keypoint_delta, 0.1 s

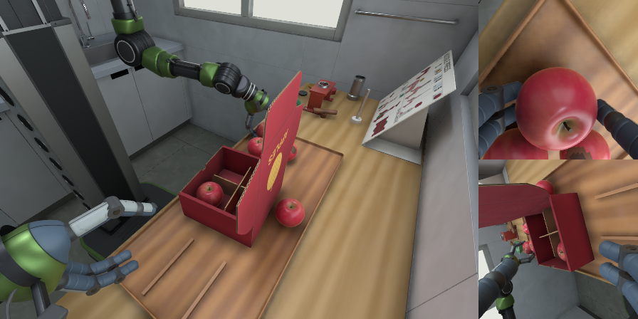R -152 307 168, 58 59 56, -42 81 -41, 79, tips 0 -49 146, 12 47 147, -12 47 146. L 103 478 689, 33 94 -10, 94 -32 6, 63, tips 0 40 145, 12 -40 147, -12 -40 147. Base. Camera 528, 1 67 74, 100 -1 0

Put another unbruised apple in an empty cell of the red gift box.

R500500500497503499501496502t500500500i500501500m500500500 L484456490487505501515495501t500485497i500514498m500514498 B500500500
